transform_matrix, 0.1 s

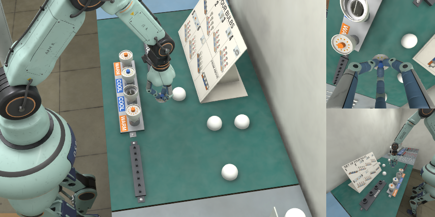R 418 139 124, 0 0 -100, 100 2 0, 10, tips 0 -13 146, 12 7 146, -12 6 146. Base. Camera 308 -819 1265, 7 62 -78, 99 -14 -2
matrix: -0.017 1.000 0.003 0.418 1.000 0.017 -0.004 0.139 -0.004 0.003 -1.000 0.124; gripper: 0.010; thumb: 0.000 -0.013 0.146; index: 0.012 0.007 0.146; middle: -0.012 0.006 0.146
base: 0.000 0.000 0.000

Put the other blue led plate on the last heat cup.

matrix: -0.017 1.000 -0.004 0.374 1.000 0.017 -0.001 0.170 -0.001 -0.004 -1.000 0.126; gripper: 0.000; thumb: 0.000 -0.008 0.144; index: 0.006 0.003 0.143; middle: -0.006 0.003 0.143
